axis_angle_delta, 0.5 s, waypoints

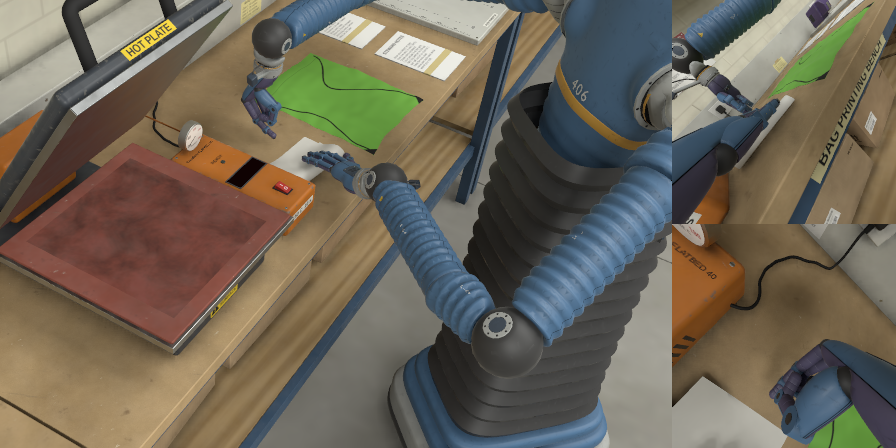R 621 -358 893, -33 44 -84, 51 -66 -55, 0, tips 22 47 91, 16 42 142, 6 34 80, -9 32 71. L 503 -170 828, 8 -26 -96, -29 92 -27, 31, tips 62 -120 84, 27 -161 111, 4 -172 118, -18 -163 112. Camera 1073 1242 2157, -27 -68 -68, -95 28 11

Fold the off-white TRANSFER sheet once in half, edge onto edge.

right position: 0.0 0.0 0.0; thumb: 0.0 0.0 0.0; index: 0.0 0.1 0.1; middle: 0.0 0.0 0.0; ring: 0.0 0.0 0.0
left position: 0.0 -0.1 -0.8; rotation: -0.97 -0.23 0.00 2.2; index: 0.0 0.0 0.0; middle: 0.0 0.0 0.0; ring: 0.0 0.1 0.1
